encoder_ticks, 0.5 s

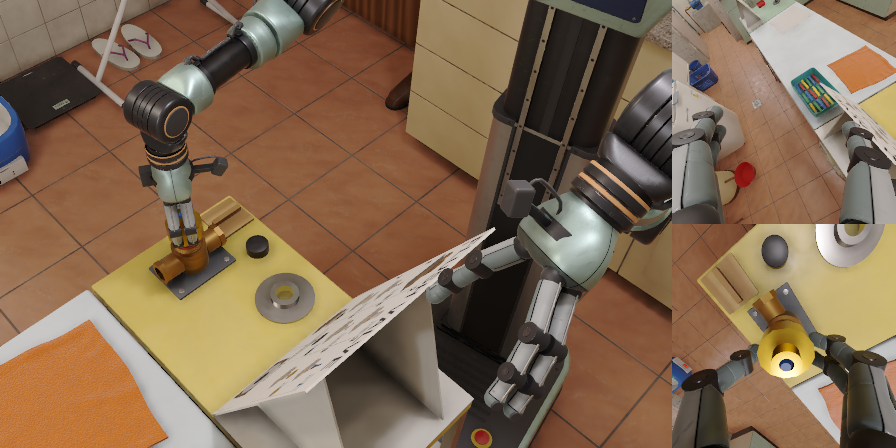R joints 3 25 87 25 -90 -50, 435 -392 111, 0 1 -100, 66 75 0, 49, tips 0 -32 144, 12 34 146, -12 33 146. L joints 26 -7 123 10 -103 49, 590 152 485, 70 -27 -66, -60 -72 -34, 126, tips 0 75 145, 12 -74 147, -12 -74 147. Torso joints 931. Base. Camera 938 245 1036, -53 -36 -77, -57 82 1
2085,2331,3037,2334,1021,1481,49,0,-32,144,12,34,146,-12,33,146,2339,1972,3452,2162,881,2601,126,0,75,145,12,-74,147,-12,-74,147,931,0,0,2048

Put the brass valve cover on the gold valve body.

2086,2322,3013,2326,1042,1471,34,0,2,131,12,4,137,-12,4,137,2339,1973,3452,2163,881,2601,126,0,75,145,12,-74,147,-12,-74,147,931,0,0,2048
